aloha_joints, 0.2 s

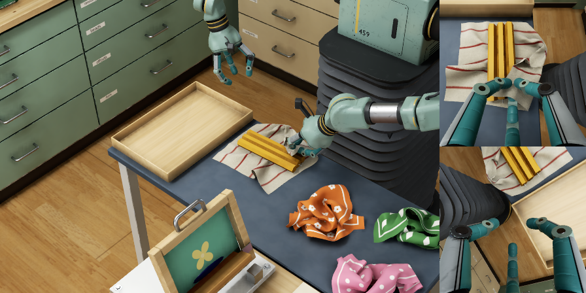R joints 100 67 -92 116 -98 98 -99, 402 -270 140, -6 34 -94, 46 -83 -33, 54, tips 0 -35 146, 30 18 147, -30 17 147. L joints 97 32 -112 110 -87 40 -93, 456 -7 52, 0 -61 -79, -87 -39 31, 5, tips 0 11 146, 9 -5 146, -9 -5 146. Torso joints 301. Base. Camera 1609 851 1324, -53 -53 -66, -68 74 -5
[1.691, 0.559, -1.958, 1.919, -1.518, 0.699, -1.617, 0.04, 0.000, 0.011, 0.146, 0.009, -0.005, 0.146, -0.009, -0.005, 0.146, 1.752, 1.166, -1.603, 2.030, -1.708, 1.719, -1.723, 0.38, 0.000, -0.035, 0.146, 0.030, 0.018, 0.147, -0.030, 0.017, 0.147, 0.301, 0.000, 0.000, 0.000]

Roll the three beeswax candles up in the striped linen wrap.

[1.688, 0.563, -1.957, 1.917, -1.515, 0.700, -1.625, 0.00, 0.000, 0.007, 0.147, 0.006, -0.003, 0.147, -0.006, -0.003, 0.147, 1.752, 1.166, -1.603, 2.029, -1.707, 1.719, -1.724, 0.38, 0.000, -0.035, 0.146, 0.031, 0.018, 0.146, -0.031, 0.017, 0.147, 0.301, 0.000, 0.000, 0.000]
